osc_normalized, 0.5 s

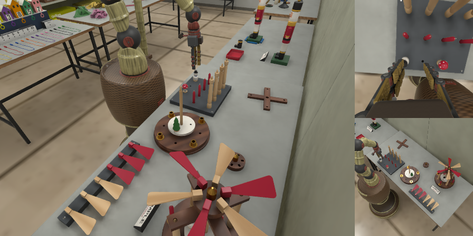R 334 212 138, 8 -1 -100, 12 -99 2, 50. Base. Camera 814 -846 726, -38 65 -66, 87 48 -3

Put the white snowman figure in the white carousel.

[-0.053, 0.183, -0.202, -0.005, 0.006, -0.148, 0.24, 0.000, 0.000, 0.000]
